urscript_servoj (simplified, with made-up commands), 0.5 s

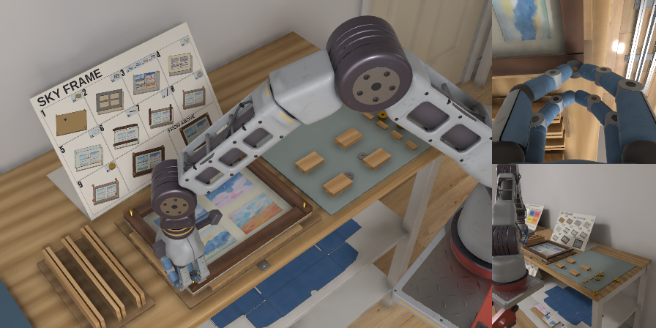R joints -47 44 91 0 45 -122, 710 449 876, 0 0 -100, -98 20 0, 8, tips 19 -9 147, 18 15 147, -18 7 146, -18 -5 146. Torso joints 403. Base. Camera 155 914 1919, 45 -53 -72, -76 -65 0
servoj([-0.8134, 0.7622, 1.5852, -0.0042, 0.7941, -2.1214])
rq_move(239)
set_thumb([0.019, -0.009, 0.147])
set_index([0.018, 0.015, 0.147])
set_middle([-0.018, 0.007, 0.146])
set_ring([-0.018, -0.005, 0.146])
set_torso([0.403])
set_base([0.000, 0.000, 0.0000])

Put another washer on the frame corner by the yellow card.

servoj([-0.8124, 0.7701, 1.5917, -0.0050, 0.7796, -2.1222])
rq_move(255)
set_thumb([0.018, 0.000, 0.143])
set_index([0.018, 0.002, 0.142])
set_middle([-0.018, -0.003, 0.141])
set_ring([-0.018, 0.006, 0.140])
set_base([0.000, 0.000, 0.0001])
